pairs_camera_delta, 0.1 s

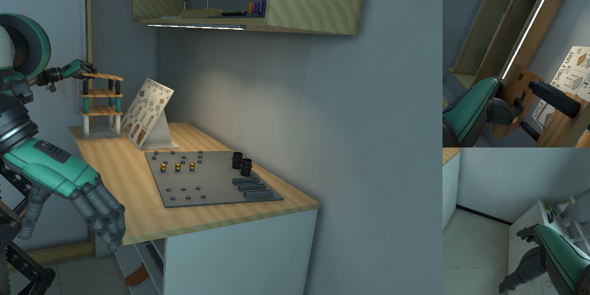R -202 114 492, -8 95 29, 99 5 11, 96, tips 15 -12 123, 21 106 124, 4 106 125, -13 107 122, -28 104 102. L -595 -333 1696, 65 21 73, -60 72 33, 0, tips 11 -44 123, 21 -42 121, 0 -60 127, -13 -53 122, -27 -52 108. Base. Camera 1303, 8 -95 -29

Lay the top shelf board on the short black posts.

R: position x=+0 y=+0 z=+0 | L: position x=-1 y=+6 z=+1 rotation rx=+0.7 ry=+0.5 rz=-1.5 thumb thumb_x=+4 thumb_y=-27 thumb_z=-14 index index_x=-2 index_y=+6 index_z=-4 middle middle_x=+5 middle_y=+21 middle_z=-10 ring ring_x=+1 ring_y=+6 ring_z=-3 little little_x=+0 little_y=+0 little_z=+1 | base forward=+0 left=+0 turn_left=+0.0
